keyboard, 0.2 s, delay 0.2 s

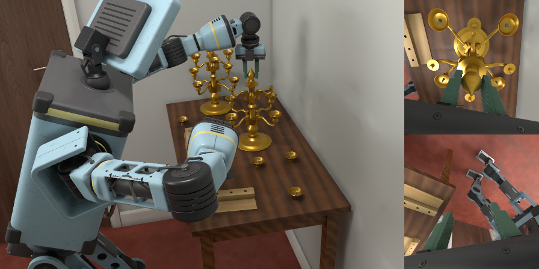R -72 802 1088, -27 95 16, -61 -4 -79, 60. L 135 748 1736, 0 100 0, 98 0 -20, 31. Base. Camera 1055, -4 50 87, 100 8 0

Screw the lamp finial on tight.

L> e24 x31
